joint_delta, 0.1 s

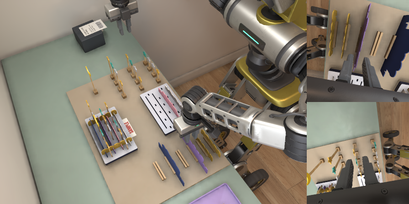R joints 135 69 -124 104 -73 95 -58, 398 -361 216, 0 1 -100, -100 1 0, 20. L joints 111 32 -117 112 -79 69 -16, 393 107 89, 0 0 -100, 100 -1 0, 20. Torso joints 380. Base. Camera 684 481 920, -24 -55 -80, -88 47 -6

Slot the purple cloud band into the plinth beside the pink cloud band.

R500499500499500500500500 L491496496495492494502500 B500500500
